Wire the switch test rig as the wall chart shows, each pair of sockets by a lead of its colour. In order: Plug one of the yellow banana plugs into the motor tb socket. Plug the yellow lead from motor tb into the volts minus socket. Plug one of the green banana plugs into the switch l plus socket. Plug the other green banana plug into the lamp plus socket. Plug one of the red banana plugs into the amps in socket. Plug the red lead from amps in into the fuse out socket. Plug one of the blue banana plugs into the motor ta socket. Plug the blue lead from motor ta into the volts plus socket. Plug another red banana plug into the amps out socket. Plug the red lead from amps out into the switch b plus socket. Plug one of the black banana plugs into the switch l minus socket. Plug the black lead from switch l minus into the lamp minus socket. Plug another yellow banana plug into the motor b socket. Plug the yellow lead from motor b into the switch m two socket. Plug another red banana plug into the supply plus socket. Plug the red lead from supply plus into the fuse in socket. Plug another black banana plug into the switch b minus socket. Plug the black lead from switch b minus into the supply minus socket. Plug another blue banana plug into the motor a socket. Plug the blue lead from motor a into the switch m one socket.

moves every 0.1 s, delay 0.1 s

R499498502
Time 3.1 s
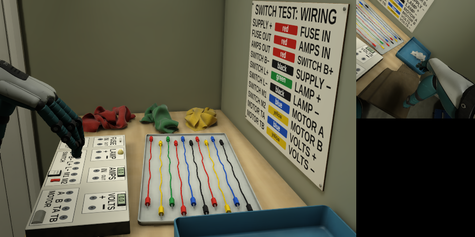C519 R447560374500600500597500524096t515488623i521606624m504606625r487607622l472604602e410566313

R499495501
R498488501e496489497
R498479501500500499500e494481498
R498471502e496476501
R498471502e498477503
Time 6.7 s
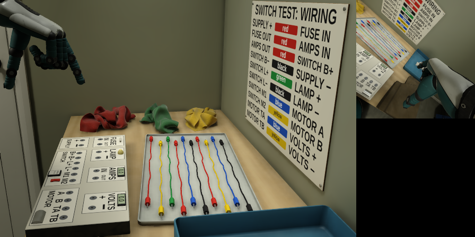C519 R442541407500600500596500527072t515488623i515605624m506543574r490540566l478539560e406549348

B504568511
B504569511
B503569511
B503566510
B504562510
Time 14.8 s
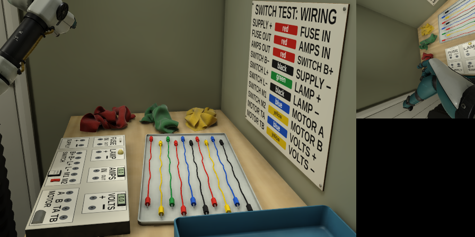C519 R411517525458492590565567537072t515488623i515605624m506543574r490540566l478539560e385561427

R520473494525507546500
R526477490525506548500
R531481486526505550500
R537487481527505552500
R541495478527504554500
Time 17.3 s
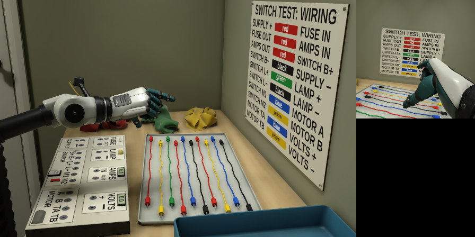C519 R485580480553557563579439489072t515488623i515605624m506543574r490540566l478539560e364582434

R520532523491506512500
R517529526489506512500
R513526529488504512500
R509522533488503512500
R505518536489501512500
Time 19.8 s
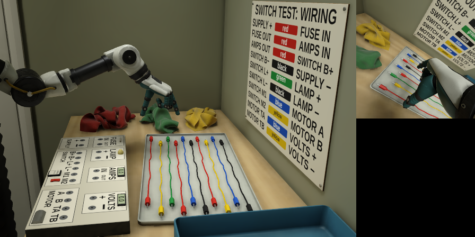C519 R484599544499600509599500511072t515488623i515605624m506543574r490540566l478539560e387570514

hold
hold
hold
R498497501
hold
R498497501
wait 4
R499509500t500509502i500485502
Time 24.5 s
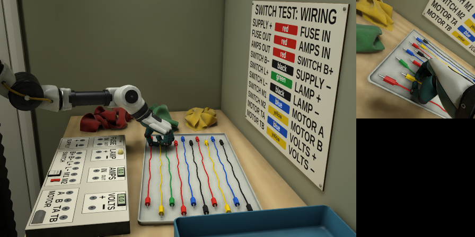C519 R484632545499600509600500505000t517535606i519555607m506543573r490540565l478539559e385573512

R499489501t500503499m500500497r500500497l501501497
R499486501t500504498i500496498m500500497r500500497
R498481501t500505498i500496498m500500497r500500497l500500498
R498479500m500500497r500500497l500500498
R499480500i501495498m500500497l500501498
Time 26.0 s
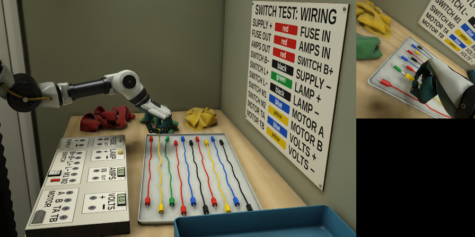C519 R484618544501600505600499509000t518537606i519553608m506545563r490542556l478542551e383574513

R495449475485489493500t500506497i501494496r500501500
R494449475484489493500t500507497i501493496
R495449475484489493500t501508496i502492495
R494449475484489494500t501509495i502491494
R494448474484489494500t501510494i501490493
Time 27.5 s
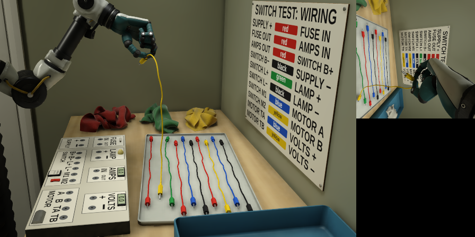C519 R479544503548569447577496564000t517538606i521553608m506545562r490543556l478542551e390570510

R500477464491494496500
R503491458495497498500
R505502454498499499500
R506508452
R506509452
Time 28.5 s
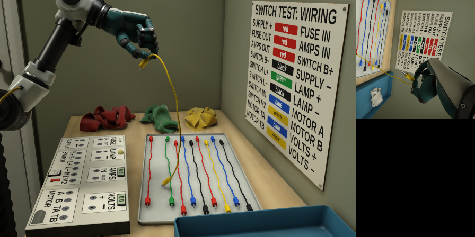C519 R485541459557559443571500571000t517538607i520553608m506545562r490543556l478542551e394571455

R505517469
R505522482500499500500
R504527495
R504533509500499499500
R503538520500499499500
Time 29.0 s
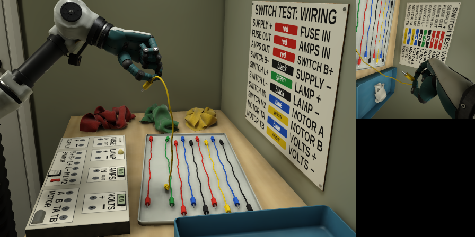C519 R488551445557559443570500571000t517538607i520553608m506545562r490543556l478542551e385568435

R502541527
R502542531500499500500
R502542532
R501538530499499500500
R500530523
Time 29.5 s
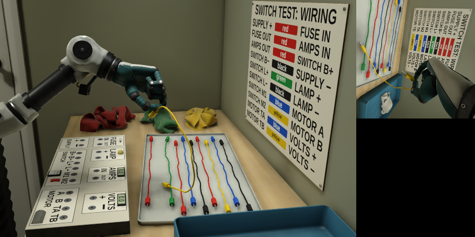C519 R490572458558559444569500572000t517538607i520553608m506545562r490543556l478542551e380582451

R500519515500499500500
R499509507
R499502503
hold
R499497501
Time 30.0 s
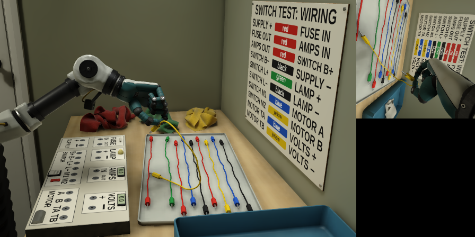C519 R490582465559559445568500573000t517538607i520553608m506545562r490543556l478542551e377586459

hold
hold
hold
hold
B500500496
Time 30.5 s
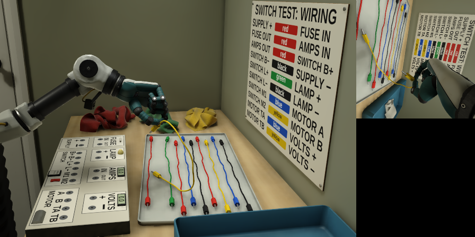C519 R490582465559559445568500573000t517538607i520553608m506545562r490543556l478542551e377586459

B500500483
B500500465
B500499452
B500499447
B500499450
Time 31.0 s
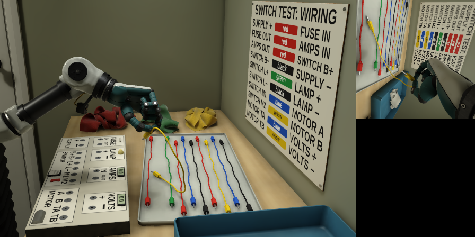C519 R483582445552559439576500565000t517538607i520553608m506545562r490543556l478542551e369586451

B500500464
B500500483
hold
hold
hold
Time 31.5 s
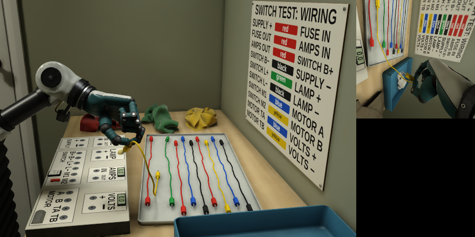C519 R476582430547559434581500558000t517538607i520553608m506545562r490543556l478542551e365586448

hold
hold
hold
hold
R491502495
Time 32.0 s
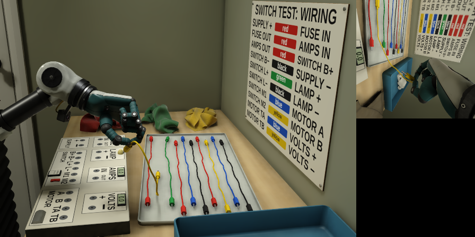C519 R476582431547559434581500558000t517538607i520553608m506545562r490543556l478542551e365586448

R481506488500499500500
R468512478500497500500
R459515472500497499500
R456518470500497499500t501507497i500493496
R458519474500497500500t501507496
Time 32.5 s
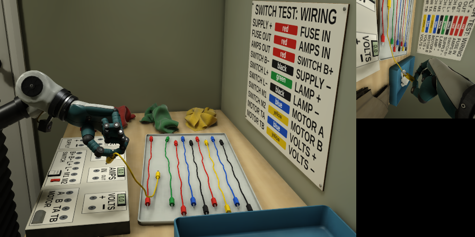C519 R465587423549559435580500560000t517538607i520553608m506545562r490543556l478542551e350585431

R464523481500497500500t502508496i501492495
R472527489500498500500t502509495i502491494
R481532497t502510495
R487533502
R492527504
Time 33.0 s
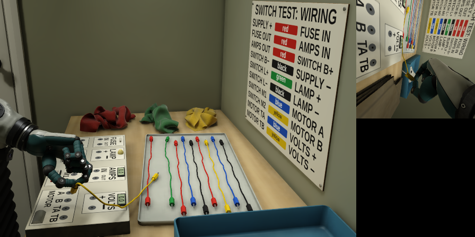C519 R449600414552559438577499563000t517538607i519552608m506545562r490543556l478542551e329571410

R495517504
R498508503
hold
hold
hold
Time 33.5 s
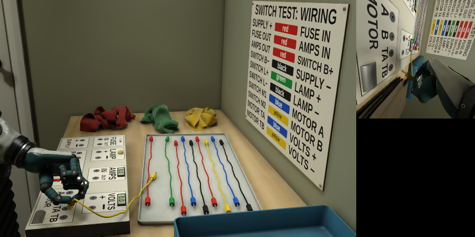C519 R447608415551559437578500563000t517538607i519553609m506545562r490543556l478542551e326577416

hold
hold
R501498501
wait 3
R495503503496499497500
R490508506492499495500
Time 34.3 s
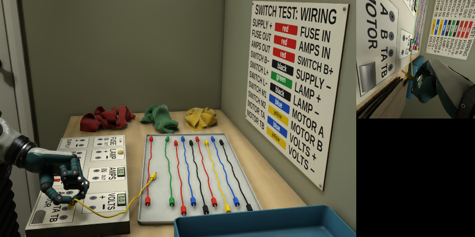C519 R447608415552558437577500563000t517538607i519553609m506545562r490543556l478542551e326578416

R488510507492500494500
R491508506494500495500
R495507503
R499506502
R501504501
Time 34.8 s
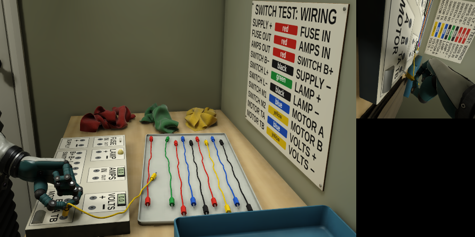C519 R443613417556548432577500564000t517538607i519553609m506545562r490543556l478542551e320582421

R500503501
R499501502
R498499503
R498497504
R497497505500500501500
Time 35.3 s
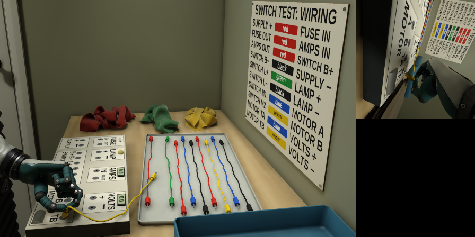C519 R442614417556548432577500564000t517538607i519553609m506545562r490543556l478542551e320583423

R496497507501500501500
R496497507502500501500t502511494i502489493
R495497507t502512493i502488492
R495498507501500502500t503513492i503487491
R495499507501500502500
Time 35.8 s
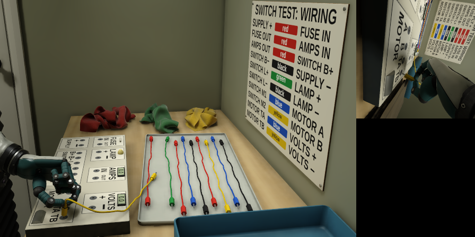C519 R441612420555550433577500564000t516538607i520553609m506545562r490543556l478542551e319583423

R495500507
R495501507501500501500
R496501506502500501500
R497501504
hold
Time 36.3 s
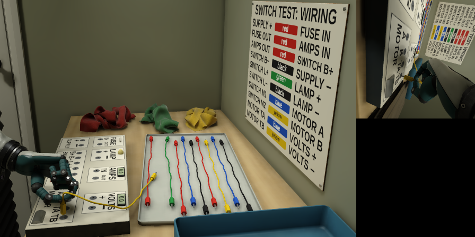C519 R439612423555552435577500564000t516538607i519553609m506545562r490543556l478542551e317584423

hold
hold
R499504500t504516491i504484489
R499507499t504516490i504484488
R498509499
R499509499t504517490i504483487
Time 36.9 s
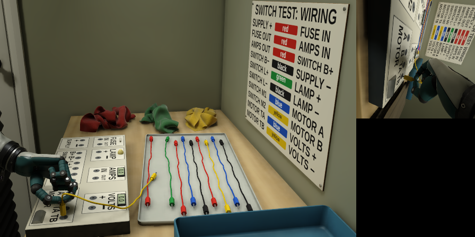C519 R438613423555552435577500564000t516538607i519553610m506545562r490543556l478542551e317584424

R498510498
R499511497
R499512497
R499510498
R499510498500501502500
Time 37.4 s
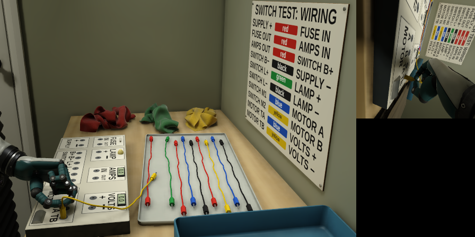C519 R438615423555552435576499564000t515539606i519554610m506545562r490543556l478542551e316584424

hold
R500509498
hold
hold
R500504498500500501500t505516491i504483487
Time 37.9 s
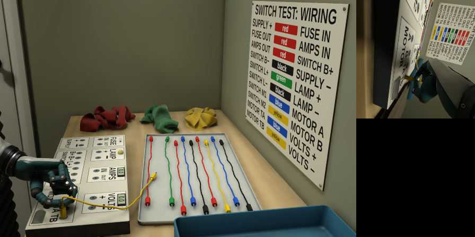C519 R438615423555552435576500564000t515539606i519554610m506545562r490543556l478542551e317585425

R501499499t504510494i503489491m500500502r500499502l500499501
R501498500499500500500t503499500i500501496m500499506r500498507l501499503
R500497501t502491502i499510498m500499510r500498506l501498507
R496494506t502489502i499511499m500499506l500499504
R492489512t501490502i499510501r500500502
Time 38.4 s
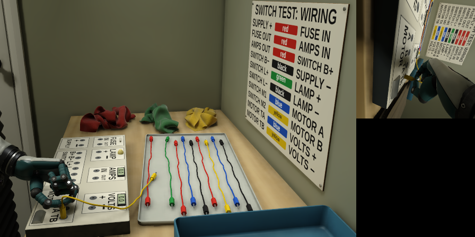C519 R438615422555552435576500565000t517537606i519557607m507543568r490541561l479540555e316584424

R487482517t500497499i500503500m500500502r500500502l500500502
R485474519m500500503r500500502
R488463517r500500502
R493457513501501500500r500500502l500500501
R500459512504502501500
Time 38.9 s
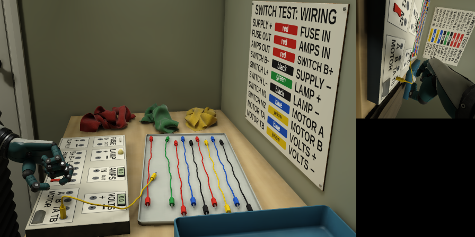C519 R432605429555552435576500565010t518529606i518565607m507543573r490541564l478539558e313582423

R506466513507505503500l501500501
R514474516511508504500
R519481519514510504500
R522487521515511504500
R524490522515511504500
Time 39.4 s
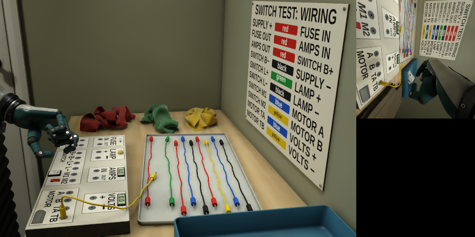C519 R436590436547563438582494556010t518529606i518565607m507543574r490541566l479539559e325588429

R526493524515510505500
R528494525515510505500
R529496526516511504500
R529497527516511504500
R530498528515511504500
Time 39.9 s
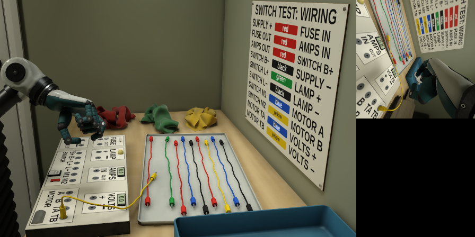C519 R448588448531581451592489538010t518529606i518565607m507543574r490541566l479539559e349596456

R530498528515510504500
R529499528515510504500
R528501527515510504500
R527507525515511504500
R525513523514510504500
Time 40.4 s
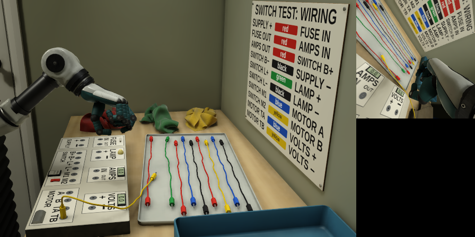C519 R463589462516594470598489517010t518529606i518565607m507543574r490541566l479539559e367590473

R523521521513509503500
R521528520513509503500
R518536518513509503500
R516542517513509503500
R514545515512508503500
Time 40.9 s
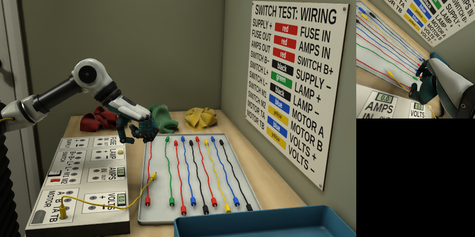C519 R475601474506599491600494498010t518529606i518565607m507543574r490541566l479539559e375585479

R513542513511508502500
R510532509508506501500
R506521506505504500500
R502509503
hold
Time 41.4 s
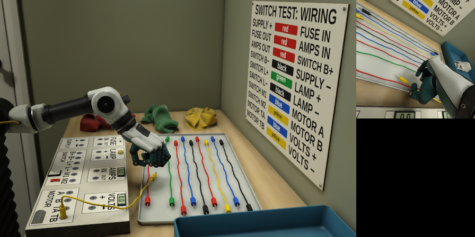C519 R481620480501600508599500486010t518529606i518565607m507543574r490541566l479539559e377583480

R499498501500500500500
R499498501
hold
R499502504500501500500
R500508511500503500500
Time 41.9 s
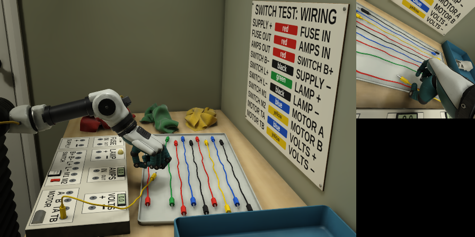C519 R481621480501600508599500486010t518529606i518565607m507543574r490541566l479539559e377583480

R501513515500504500500
R501515514500504500500
R500514509500503499500
R500512505
R501508501
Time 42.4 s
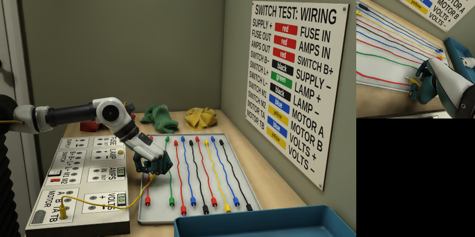C519 R482628485502600509598500480010t518529606i518565607m507543574r490541566l479539559e377582484

R505503500
R508500499
R510499498
R511499498
R510500498
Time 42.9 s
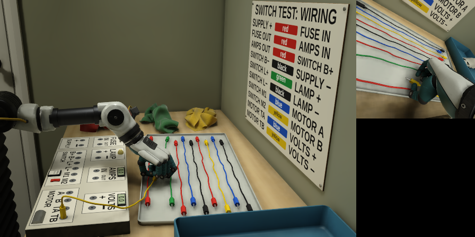C519 R486631485502600509598500480010t518529606i518565607m507543574r490541566l479539559e380580484

R507500497
R503499495
R498497494
R494496493
R493496493
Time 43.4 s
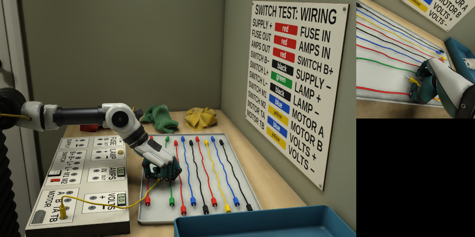C519 R488631482502600509598500480010t518529606i518565607m507543574r490541566l479539559e383578483

R494496495
R496497497
hold
hold
hold
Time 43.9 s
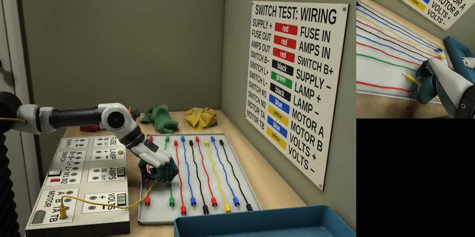C519 R486630480502600509598500480010t518529606i518565607m507543574r490541566l479539559e381579481

hold
hold
R498497500
hold
hold
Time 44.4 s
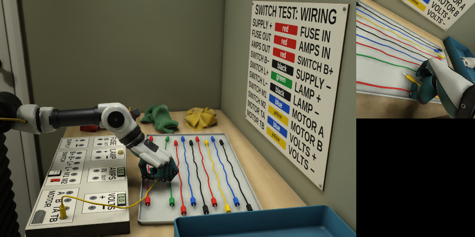C519 R486630480502600509598500480010t518529606i518565607m507543574r490541566l479539559e381579481

hold
hold
hold
hold
hold
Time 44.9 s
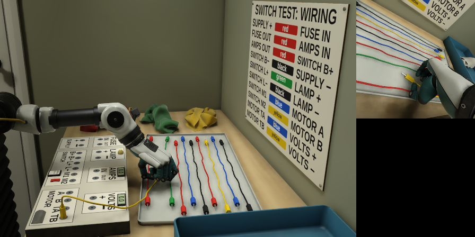C519 R486630480502600509598500480010t518529606i518565607m507543574r490541566l479539559e381579481

R499500501500503500500
R499503500500505500500
R500504501500506500500
R500503501500505500500
R499502501500503501500
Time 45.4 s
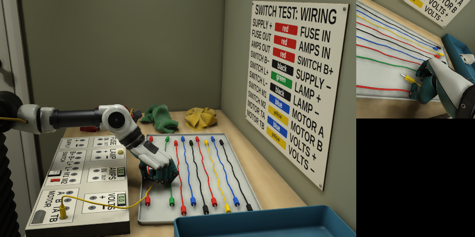C519 R487632480502600509596500474010t518529606i518565607m507543574r490541566l479539559e381579482

hold
hold
Rt500504501i500496501
hold
R498499501t500504500i500495500
Ri501495500
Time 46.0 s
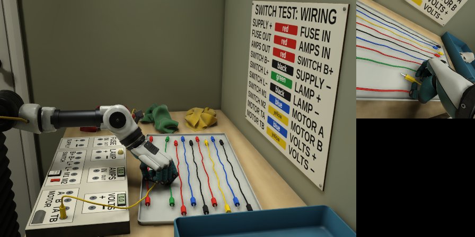C519 R487632480502600509596501472006t518532607i518563608m507543574r490541566l479539559e382578482

Rt500502500i501495500
Ri501495500
Rt500502500i500495500
Rt500503500i500495500
Ri500495500
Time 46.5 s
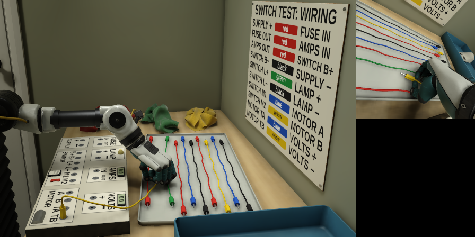C519 R486632480502600509596501472000t518535607i519556608m507543574r490541566l479539559e382578482

Rt500499499i500499499
Rt500504497i501495497m500500499r500500499l500500499
Rt501509494i502490494m500500497r500500497l500500497
Rt501512493i502488493
R498496501t501511495m500500497r500500497l501500497
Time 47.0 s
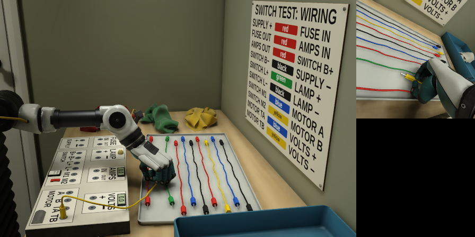C519 R486632480502600509596501472000t518537605i519553607m507543572r490541565l479539558e382578482

R499494501i501490494m500500497r500500497
R499491501m500500497l500500498
R500488501t502511494m500500497r500500497l500500498
R499482500i502489493m500500497l500500498
R499478500m500500497r500501497l500501498
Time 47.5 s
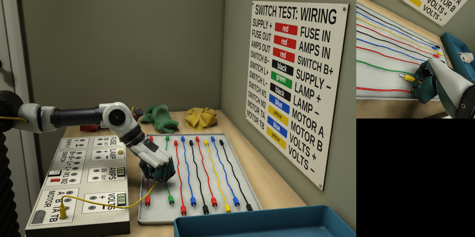C519 R486630480502600509596501472000t517538606i520552608m507543568r490540560l479540554e382579482

R499478500
R499483501m500501498l500501498
R499489501m500501498r499501498
hold
hold
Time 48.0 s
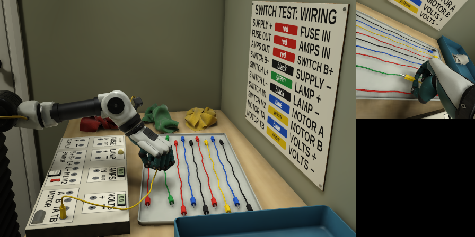C519 R486622480502600509596501472000t517538605i519552607m507544564r490541557l479541551e382579483

hold
R498488498498498499500
R497476495495496498500
R495461490492493497500
R493452487491490497500
